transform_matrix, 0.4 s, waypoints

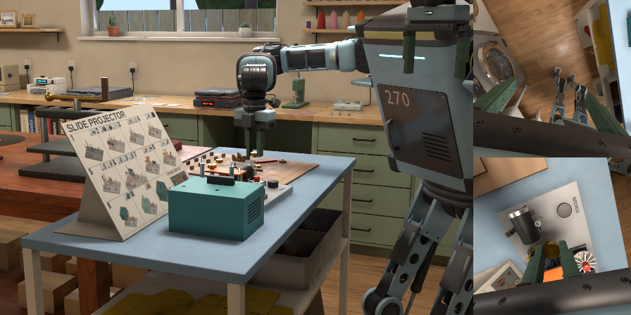R 427 -264 932, -1 0 -100, -52 85 1, 24. L 333 313 1198, 0 0 -100, 15 -99 0, 110. Base. Camera 1175 1206 1282, -42 -88 -22, -90 43 0
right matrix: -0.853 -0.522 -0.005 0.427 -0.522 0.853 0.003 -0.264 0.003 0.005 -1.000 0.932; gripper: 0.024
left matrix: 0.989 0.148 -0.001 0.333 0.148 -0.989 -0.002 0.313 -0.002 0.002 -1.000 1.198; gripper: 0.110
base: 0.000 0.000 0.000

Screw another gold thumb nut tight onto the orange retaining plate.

right matrix: -0.678 -0.735 -0.007 0.476 -0.735 0.678 0.005 -0.229 0.001 0.008 -1.000 0.937; gripper: 0.000
left matrix: 0.989 0.149 -0.002 0.333 0.149 -0.989 -0.003 0.313 -0.002 0.002 -1.000 1.198
